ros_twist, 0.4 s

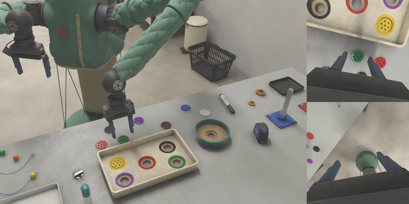R 637 73 228, 0 0 -100, 0 -100 0, 110. L 712 439 42, 21 15 -97, 57 -82 0, 62. Camera 1531 729 852, -78 -16 -61, -20 98 -1

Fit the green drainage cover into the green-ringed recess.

right_twist: {linear: {x: 0.001, y: 0.000, z: 0.000}, angular: {x: 0.00, y: 0.00, z: 0.00}}
right_gripper: {position: 0.110}
left_twist: {linear: {x: 0.001, y: 0.000, z: -0.056}, angular: {x: -0.02, y: -0.01, z: 0.00}}
left_gripper: {position: 0.062}
